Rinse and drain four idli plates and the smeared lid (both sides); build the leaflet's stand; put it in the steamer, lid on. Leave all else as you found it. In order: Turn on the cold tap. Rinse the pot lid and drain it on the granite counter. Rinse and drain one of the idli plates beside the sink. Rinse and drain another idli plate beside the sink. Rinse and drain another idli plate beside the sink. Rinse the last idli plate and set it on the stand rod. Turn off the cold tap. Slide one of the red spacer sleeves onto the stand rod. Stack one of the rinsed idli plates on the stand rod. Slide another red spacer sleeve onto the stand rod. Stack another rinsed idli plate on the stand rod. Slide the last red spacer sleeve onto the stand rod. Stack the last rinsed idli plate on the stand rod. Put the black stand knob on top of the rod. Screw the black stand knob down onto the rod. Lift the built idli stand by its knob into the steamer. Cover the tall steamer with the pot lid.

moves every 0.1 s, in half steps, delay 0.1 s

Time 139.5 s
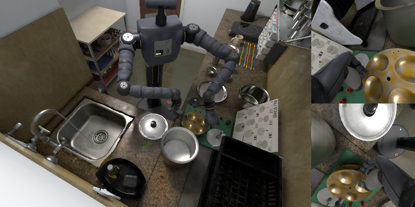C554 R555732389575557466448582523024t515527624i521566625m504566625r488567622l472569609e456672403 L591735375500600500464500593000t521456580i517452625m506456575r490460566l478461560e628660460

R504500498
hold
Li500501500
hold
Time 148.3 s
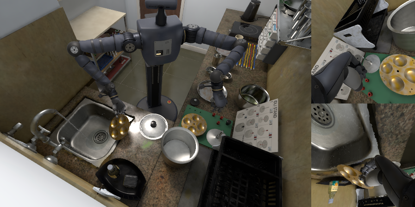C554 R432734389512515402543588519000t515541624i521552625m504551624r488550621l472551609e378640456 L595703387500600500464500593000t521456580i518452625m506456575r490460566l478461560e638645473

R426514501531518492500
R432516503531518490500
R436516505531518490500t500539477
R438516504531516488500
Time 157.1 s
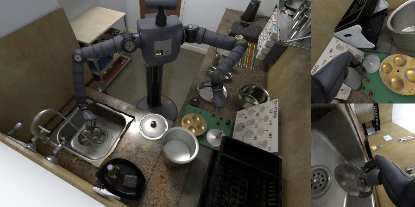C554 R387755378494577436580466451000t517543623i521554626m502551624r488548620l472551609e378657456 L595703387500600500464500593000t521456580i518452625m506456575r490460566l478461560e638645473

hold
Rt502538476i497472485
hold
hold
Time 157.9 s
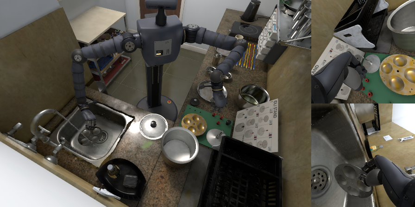C554 R387755378494577436580466451000t517542623i521554626m502551624r488548620l472551609e378657456 L595703387500600500464500593000t521456580i518452625m506456575r490460566l478461560e638645473

hold
hold
hold
hold
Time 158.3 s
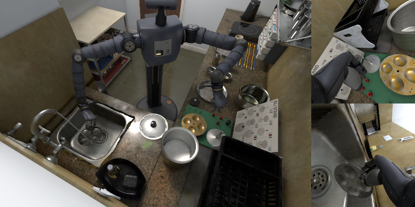C554 R387755378494577436580466451000t517542623i521554626m502551624r488548620l472551609e378657456 L595703387500600500464500593000t521456580i518452625m506456575r490460566l478461560e638645473

hold
hold
hold
hold
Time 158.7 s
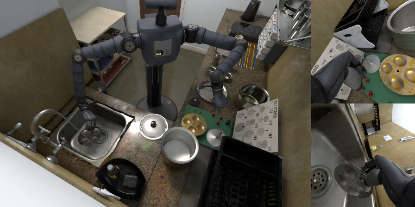C554 R387755378494577436580466451000t517542623i521554626m502551624r488548620l472551609e378657456 L595703387500600500464500593000t521456580i518452625m506456575r490460566l478461560e638645473

hold
hold
hold
hold
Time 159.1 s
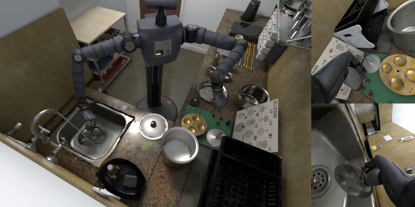C554 R387755378494577436580466451000t517542623i521554626m502551624r488548620l472551609e378657456 L595703387500600500464500593000t521456580i518452625m506456575r490460566l478461560e638645473

hold
Rt501538476i498471484r501495498
hold
hold
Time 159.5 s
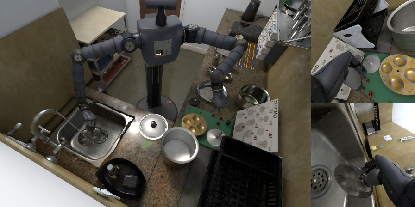C554 R387755378494577436580466451000t517543623i520554626m502551624r488548621l472551609e378657456 L595703387500600500464500593000t521456580i518452625m506456575r490460566l478461560e638645473

hold
hold
hold
hold
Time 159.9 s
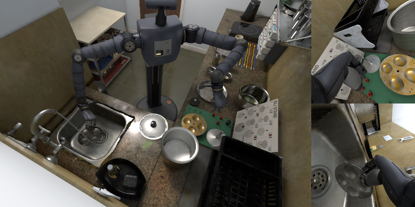C554 R387755378494577436580466451000t517543623i520554626m502551624r488547620l472551609e378657456 L595703387500600500464500593000t521456580i518452625m506456575r490460566l478461560e638645473

hold
hold
hold
hold
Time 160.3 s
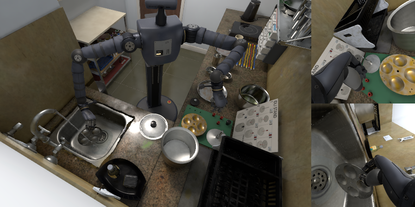C554 R387755378494577436580466451000t517543623i520554626m502551624r488547620l472551609e378657456 L595703387500600500464500593000t521456580i518452625m506456575r490460566l478461560e638645473

hold
R526496498501488510500
R552492498501476520500
R564490497502470524500
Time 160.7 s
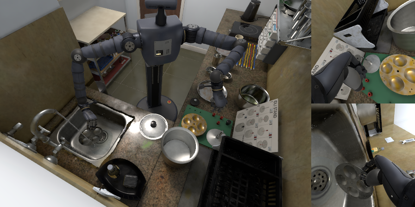C554 R392754378494577436586472458000t517543623i520555626m502551624r488547620l472551609e378655456 L595703387500600500464500593000t521456580i518452625m506456575r490460566l478461560e638645473

R560490498502472524500
R542490501501478520500
R525490506501484514500
R511492511501488508500
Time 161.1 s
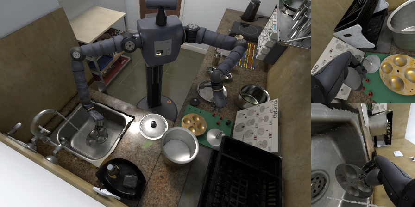C554 R401752378493577436595486473000t517543623i520554626m502551624r488547620l472551609e378652456 L595703387500600500464500593000t521456580i518452625m506456575r490460566l478461560e638645473

R505492512500490506500
R503492512500490506500
R503490510500492506500
R505490510501492508500
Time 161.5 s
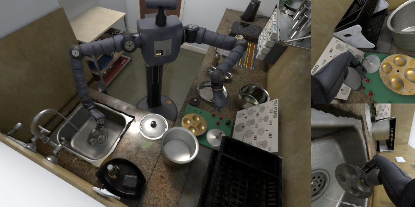C554 R402751380494577436597491479000t517543623i520555626m502551624r488547620l472551609e378649457 L595703387500600500464500593000t521456580i518452625m506456575r490460566l478461560e638645473

R505490512499490508500
R507484510493484511500
R509480507487478515500t501537477
R510476505483474517500
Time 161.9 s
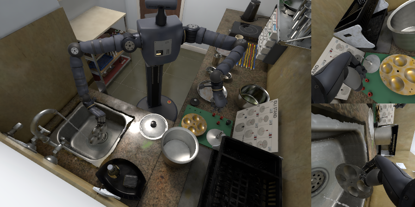C554 R404748382495573432600499491000t517543623i520554626m502551624r488547620l472551609e377645457 L595703387500600500464500593000t521456580i518452625m506456575r490460566l478461560e638645473

R513474507481474519500
R512472505481474519500
R512474503481472517500
R512474501479472518500
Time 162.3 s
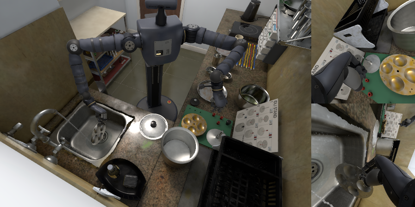C554 R406742382500563422599513510000t516543623i520554626m502551624r488547620l472551609e377640458 L595703387500600500464500593000t521456580i518452625m506456575r490460566l478461560e638645473

R512474499477474518500
R512474497477474518500
R514474495477474518500
R513476491477474518500
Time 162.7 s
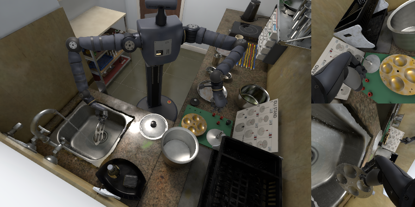C554 R409736382509549414592528526000t517543623i520554626m502551624r488547620l472551609e377638459 L595703387500600500464500593000t521456580i518452625m506456575r490460566l478461560e638645473

R515478489477474518500
R517480487477476518500
R517480483477476518500
R519482479477476518500
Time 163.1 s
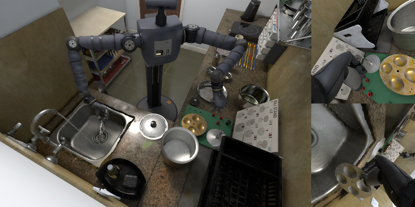C554 R413731378520536409582545536000t516543623i520554626m502551624r488547620l472551609e377637460 L595703387500600500464500593000t521456580i518452625m506456575r490460566l478461560e638645473

R520486476475476518500
R522492476475478520500
R524494474475478520500
R526496474475478520500
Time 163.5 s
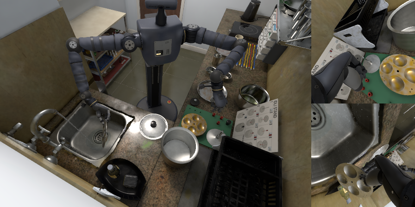C554 R418728373531524408567563539000t516543623i520554626m502551624r488547620l472551609e377640459 L595703387500600500464500593000t521456580i518452625m506456575r490460566l478461560e638645473

R524500474473480520500
R524504474473480520500t505539475i499474487l500499500
R522506476473482520500
R521508478473482520500
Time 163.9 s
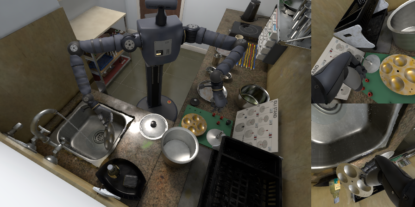C554 R424729368542511410551579534000t517543623i521555626m502551624r488547620l472550609e378646457 L595703387500600500464500593000t521456580i518452625m506456575r490460566l478461560e638645473

R521510480475482522500
R519510483475482522500
R515510485473482522500
R513510487473482522500
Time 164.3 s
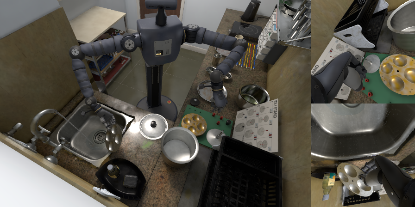C554 R428731364553502415533591524000t517543623i521555626m502551624r488547620l472550609e378651455 L595703387500600500464500593000t521456580i518452625m506456575r490460566l478461560e638645473

R511510487473484522500
R509510489473484522500
R507510491476484524500
R505508492476482524500
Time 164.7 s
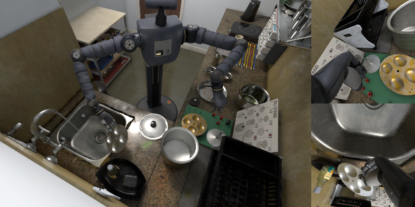C554 R431733362564497423515598509000t517543623i521555626m502550623r488547620l472550609e379656454 L595703387500600500464500593000t521456580i518452625m506456575r490460566l478461560e638645473

R505508492476484524500
R503508492476484524500
R504514494478484524500
R502536496481488517500
